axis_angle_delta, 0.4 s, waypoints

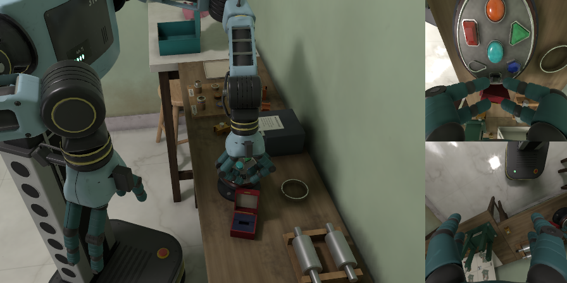R 353 -343 263, 0 0 -100, 0 100 0, 112, tips 19 -66 131, 19 66 131, -19 66 131, -19 -66 131. L 481 -22 74, 11 -21 -97, 89 45 0, 17, tips 19 16 110, 19 -16 109, -19 -15 108, -19 15 108. Base. Camera 620 -629 717, -26 72 -64, 95 32 -1

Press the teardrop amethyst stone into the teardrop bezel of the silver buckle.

right position: 0.0 0.0 0.0; rotation: -0.66 -0.75 0.07 0.1
left position: -0.2 0.5 1.9; rotation: 0.03 -0.19 -0.98 0.1; gripper: 2.2; thumb: 0.0 0.4 0.0; index: 0.0 -0.5 0.0; middle: 0.0 -0.6 0.1; ring: 0.0 0.6 0.1
base: 0.0 0.0 0.0
